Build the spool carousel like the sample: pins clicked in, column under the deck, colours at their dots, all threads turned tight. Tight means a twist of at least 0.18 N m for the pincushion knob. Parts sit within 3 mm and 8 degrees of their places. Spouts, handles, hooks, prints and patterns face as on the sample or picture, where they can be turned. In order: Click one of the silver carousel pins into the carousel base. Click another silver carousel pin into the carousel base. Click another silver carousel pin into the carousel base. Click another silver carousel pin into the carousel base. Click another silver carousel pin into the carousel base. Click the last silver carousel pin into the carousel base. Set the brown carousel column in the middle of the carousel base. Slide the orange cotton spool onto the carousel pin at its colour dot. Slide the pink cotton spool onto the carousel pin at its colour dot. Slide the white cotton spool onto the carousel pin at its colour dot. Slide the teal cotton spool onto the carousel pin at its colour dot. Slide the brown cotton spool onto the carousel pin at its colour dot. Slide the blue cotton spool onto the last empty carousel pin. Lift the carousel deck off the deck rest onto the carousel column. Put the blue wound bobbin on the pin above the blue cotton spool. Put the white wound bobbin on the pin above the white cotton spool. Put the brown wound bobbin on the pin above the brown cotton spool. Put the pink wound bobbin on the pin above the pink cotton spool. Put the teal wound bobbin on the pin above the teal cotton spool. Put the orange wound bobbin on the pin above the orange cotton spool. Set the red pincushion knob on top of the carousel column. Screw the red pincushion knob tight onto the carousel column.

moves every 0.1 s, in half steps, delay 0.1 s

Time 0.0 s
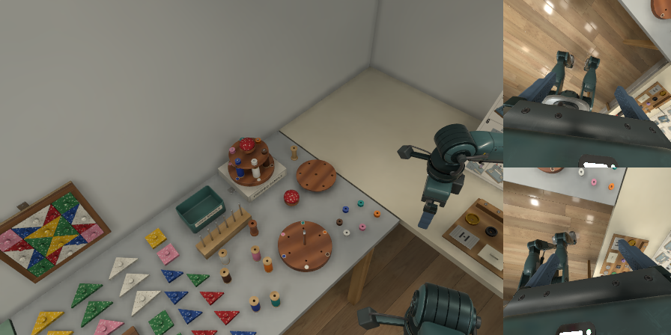C550 R581699373500600500544500590110e653663369 L545684290501600500545499590110e520619220

hold
B503499497
B510495491
B521489482
B532483473
B541479464
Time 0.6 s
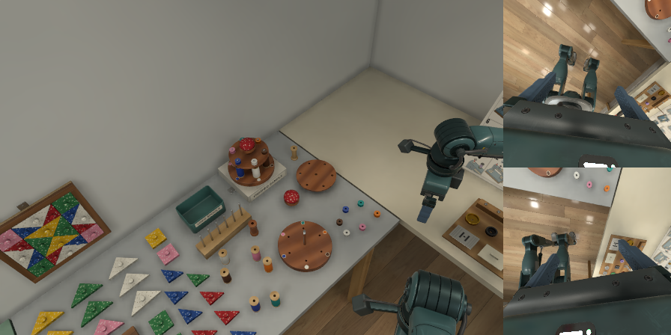C550 R582699378500600500547500588110e654663371 L543684297501600500548499588110e517619225

B547475458
B553471453
B557469450
B559468448
B558468448
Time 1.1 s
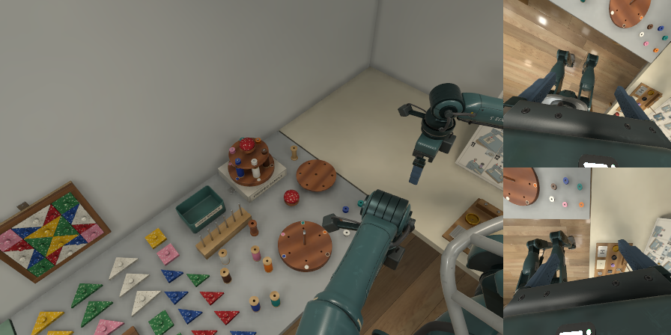C550 R587699406500600500561500579110e657663386 L536684332501600500562500579110e499619264

B556469449
B553471453
B547475458
B540479465
B531483472
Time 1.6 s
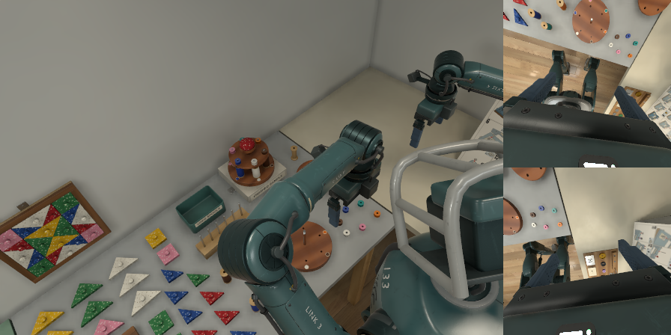C550 R598699434500600500574500567110e663663402 L534684370501600500574500567110e486619310

B521489481
B511495490
hold
hold
hold
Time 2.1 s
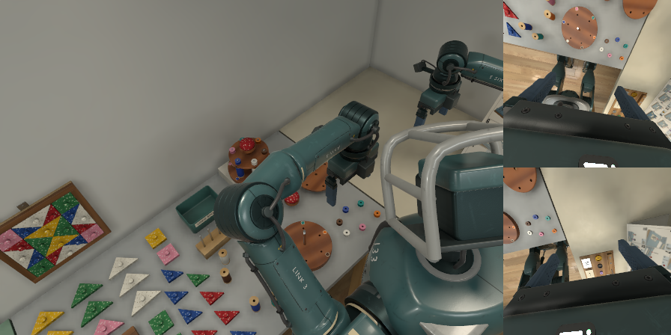C550 R601699440500600500577500563110e666663407 L535684379501600500578500563110e483619326

hold
hold
hold
L498502500500498500460
L484510508500494500460
L464522520500486500460
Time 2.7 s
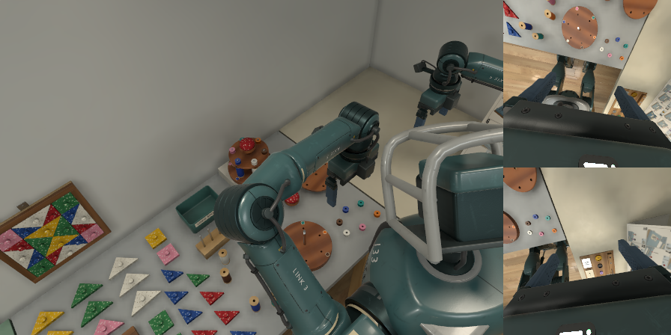C550 R602699440500600500577500563110e666663407 L535684379501600500577500563106e483619326

L442536531500476500460
L424546540500470500460e475520506
L414552543500468500460e475522508
L412552543500466502460
L414552543500466502461
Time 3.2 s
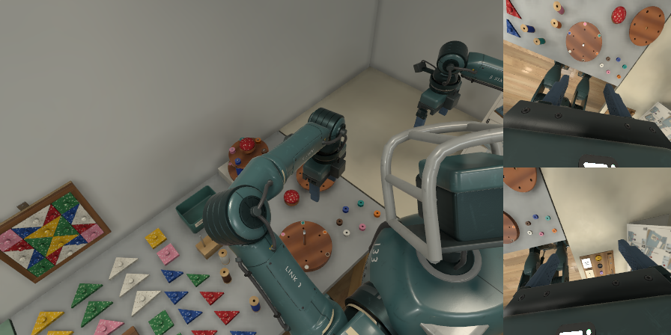C550 R601699440500600500577500563110e666663407 L519694388501600500562500579061e477623328

L414552545500466502500
L414552545500466502500e483532521
L414552545500466502500e485532522
L416552544500466500500e486536524
L416552544500466500500
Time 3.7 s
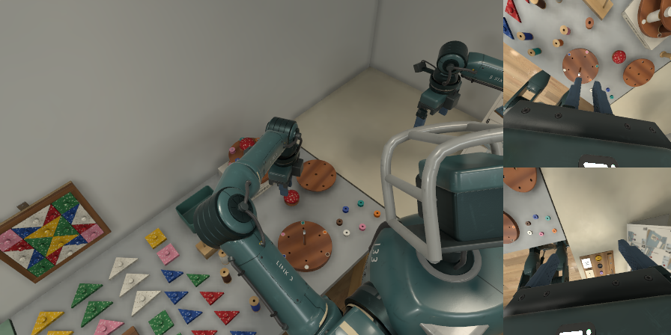C550 R601699440500600500577500563110e666663407 L496708400500600499534501594022e471632333

L414552545502466501500
L414554545502466501500e478562526
L416556544500466502500e479572530
L420560541500468502500e481580532
L429568537500470502500e491578531
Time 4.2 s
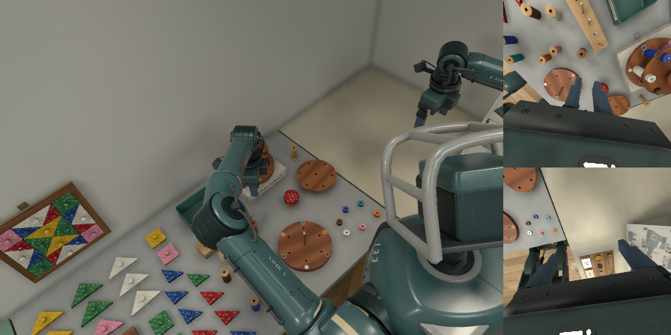C550 R602699440500600500577500563110e666663407 L473722412500600500503500600022e467647341

L440574532500476500500
L462564522502486500500
L482548511502492501500e494544508
L495526503
hold
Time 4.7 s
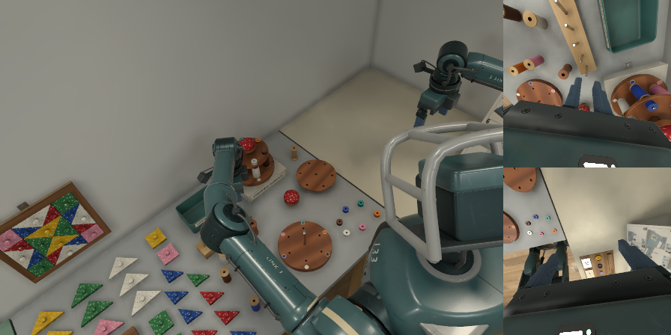C550 R601699440500600500577500563110e666663407 L460739419500600500484500599022e465665347

hold
hold
hold
hold
L503516497
L505534495
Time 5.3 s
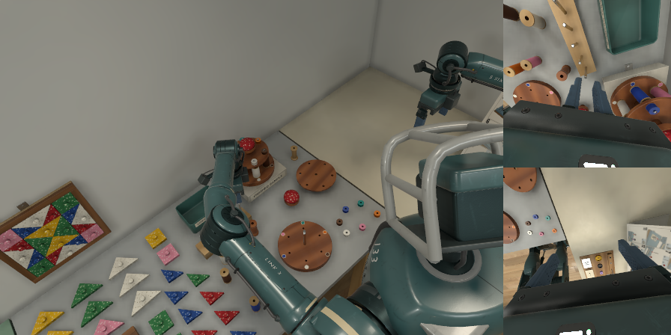C550 R601699440500600500577500563110e666663407 L460740419500600500484500599022e465666347

L503552495
L500556498
L500546500
L500532500
L500516500
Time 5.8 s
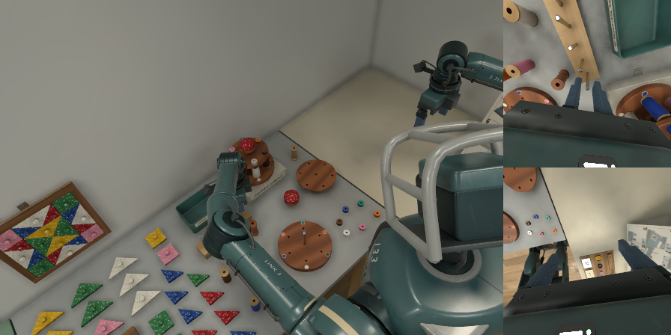C550 R601699440500600500577500563110e666663407 L460752419500600500484500599022e465672348

hold
hold
L500500500500500500478
hold
hold
hold
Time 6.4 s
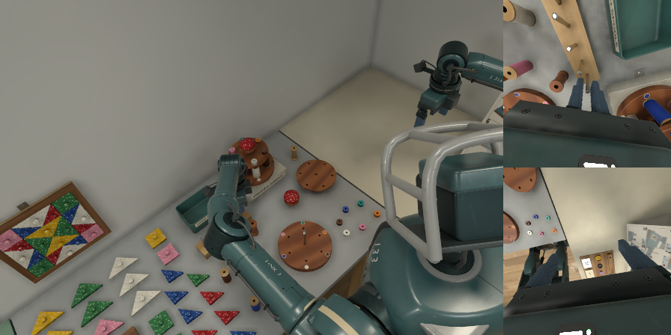C550 R601699440500600500577500563110e666663407 L460754419500600500484500599010e465673348

hold
hold
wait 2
L500482500
L500462500
L500448500
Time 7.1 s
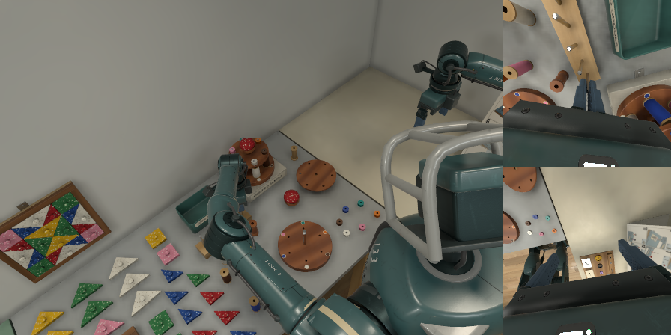C550 R601699440500600500577500563110e666663407 L460753419500600500484500599005e465673348

L502442500498500499500
L509426494
L520414489
L541420475
L563434463e495430466
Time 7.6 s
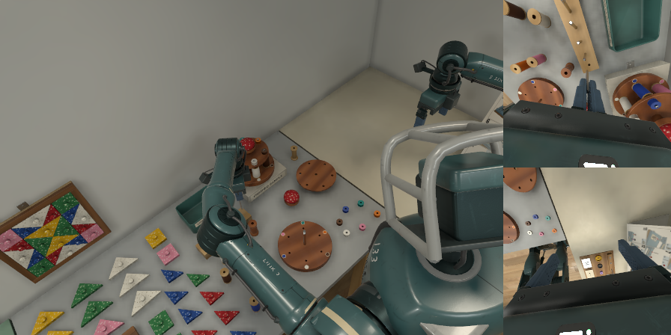C550 R601699440500600500577500563110e666663407 L462735417500600499484501599005e464662345

L577456454500500500500e497434466
L586476449e498448469
L590492446e502460475
L591498446500500498500e508464482
L591500446e511466487
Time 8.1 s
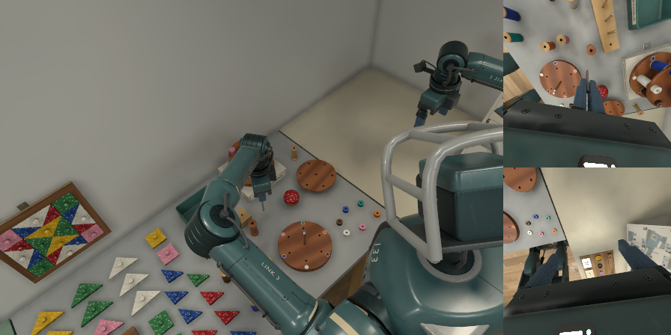C550 R601699440500600500577500563110e666663407 L483724405500600500484500599005e463647337

L594500447
L592504448
L590510448
L584528450e528482513
L577548454e533492525
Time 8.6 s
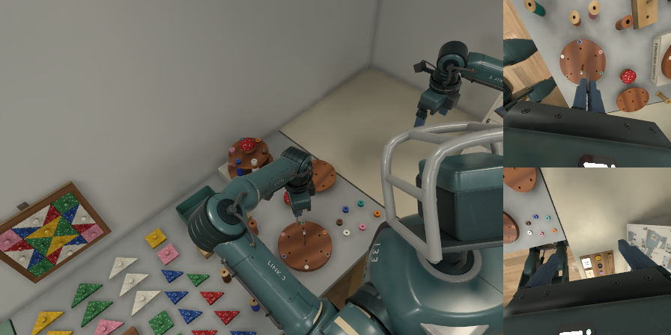C550 R601699440500600500577500563110e666663407 L507725390500600499484501599005e468639335

L559568464e530510536
L542580477e525524541
L522572488501502498500e517526535
L509552496
L502526500
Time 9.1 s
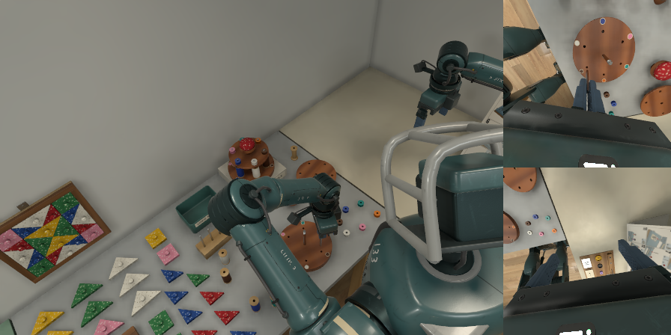C550 R601699440500600500577500563110e666663407 L521742382500600499484501599005e475642344

L500508500
hold
hold
hold
L500512500
L500524500
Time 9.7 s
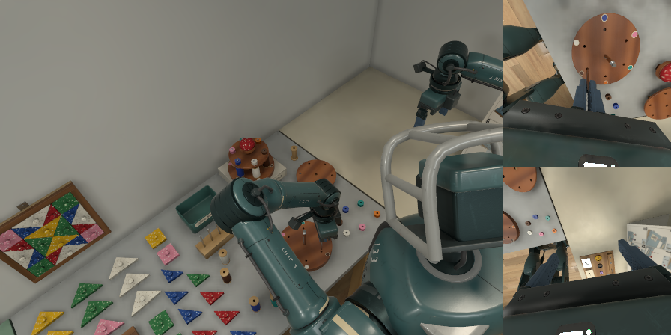C550 R601699440500600500577500563110e666663407 L521746382501600500484500599005e476643346

L500528500
L500522502
L500520502
L500522500
L500524498
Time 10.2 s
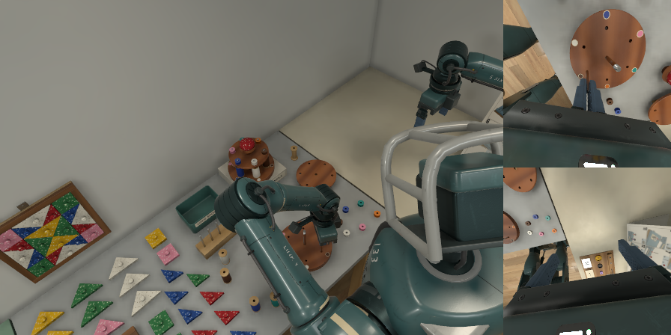C550 R602699440500600500577500563110e666663407 L521752382501600500484501599005e477647348

L500524498
L500518500
hold
hold
L498508499
L498502499500500500517
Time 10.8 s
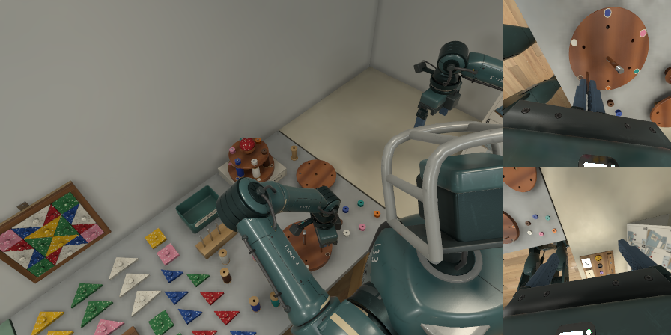C550 R602699440500600500577500563110e666663407 L521754382500600500484500599005e477648349

hold
hold
L502498500
L500494500
L500478502
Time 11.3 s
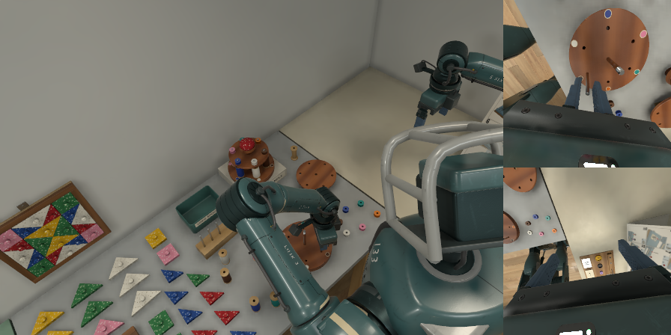C550 R602699440500600500577500563110e666663407 L521754382500600500484500599022e477648349

L499458504500498500500
L484440508500496500500
L465436515500492500500
L437454528500486500500
L417478538500480500500e465502470
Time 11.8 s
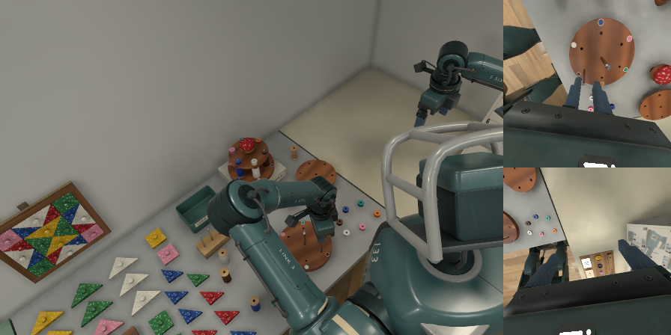C550 R602699440500600500577500563110e666663407 L518743384500600500481500598022e473643343

L405494541500478500500e467512477
L403498541500480502500
L403500541500480502500
L403502541500478500500
L406500543500478500500
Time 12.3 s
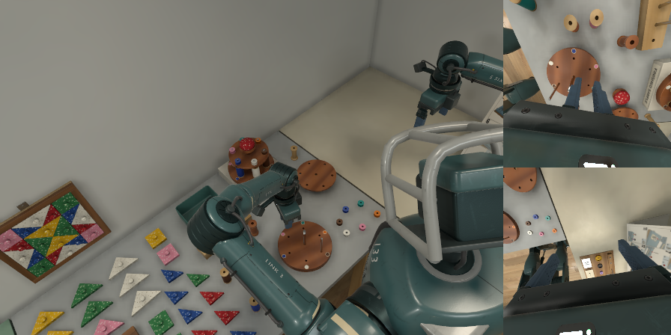C550 R601699440500600500577500563110e666663407 L494740395500600500464500593022e464646337

L406500543500478502500e475544498
L406502543500478502500e480546503
L405504541500478500500e492538510
L407506540500480500500e500536516
L415508538500482502500
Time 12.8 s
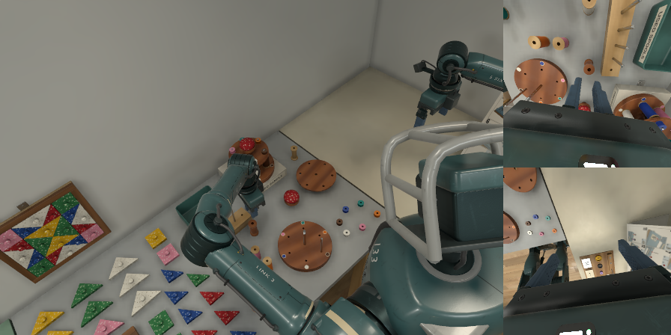C550 R601699440500600500577500563110e666663407 L471740405501600500447500585022e459657337

L437514528500486502500
L461518518500492502500
L482512509500496502500
hold
hold
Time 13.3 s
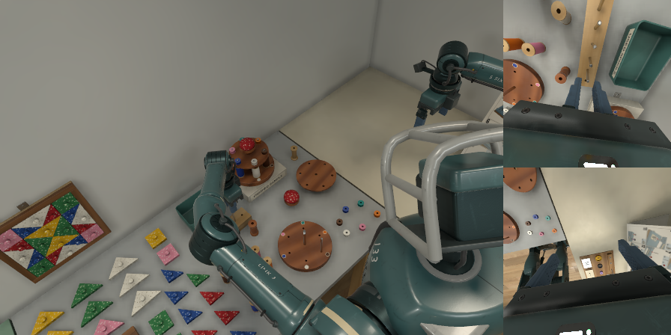C550 R601699440500600500577500563110e666663407 L454743413500600500437500577022e460665342

hold
L503512503
L503526505
L503540503e497536503
L500544502
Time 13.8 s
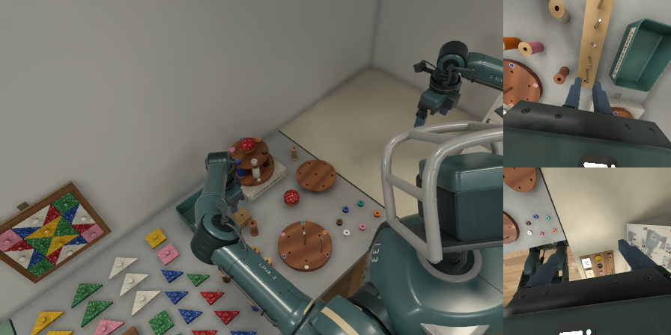C550 R602699440500600500577500563110e666663407 L454745413500600500437500577022e461666343

L500538498
L500524500
L500512500
hold
hold
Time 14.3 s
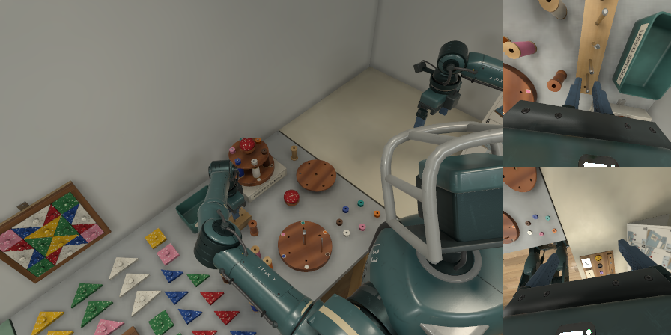C550 R602699440500600500577500563110e666663407 L454754413500600500437500577022e460673343

L500500500500500500478
hold
hold
hold
hold
